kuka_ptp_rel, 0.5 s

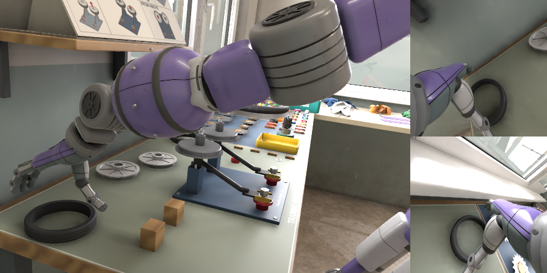R joints 73 25 -64 44 22 -58 77, 642 -319 44, 0 0 -100, 71 -71 0, 96, tips 15 -35 107, 21 129 107, 4 130 108, -12 130 106. L joints 70 39 -65 54 52 -34 22, 626 316 45, 0 0 -100, -100 0 0, 96, tips 15 36 107, 21 -129 107, 4 -130 109, -12 -130 105. Torso joints 472. Base. Camera 231 756 349, 29 -92 -27, -94 -33 10

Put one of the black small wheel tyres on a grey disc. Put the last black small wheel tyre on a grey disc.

R: PTP_REL {A1 0.37, A2 -6.61, A3 0.16, A4 -14.14, A5 -0.96, A6 7.96, A7 -1.04}
R: SET_thumb({thumb_x 0.1, thumb_y 3.5, thumb_z 3.7})
R: SET_index({index_x -0.1, index_y -7.7, index_z 6.9})
R: SET_middle({middle_x 0.0, middle_y -7.6, middle_z 6.9})
R: SET_ring({ring_x 0.0, ring_y -8.4, ring_z 5.7})
L: PTP_REL {A1 -1.04, A2 -4.53, A3 0.09, A4 -9.04, A5 3.12, A6 4.87, A7 -5.67}
L: SET_thumb({thumb_x -0.1, thumb_y -4.7, thumb_z 3.8})
L: SET_index({index_x -0.1, index_y 7.3, index_z 6.2})
L: SET_middle({middle_x 0.0, middle_y 7.4, middle_z 5.2})
L: SET_ring({ring_x 0.1, ring_y 9.8, ring_z 6.7})
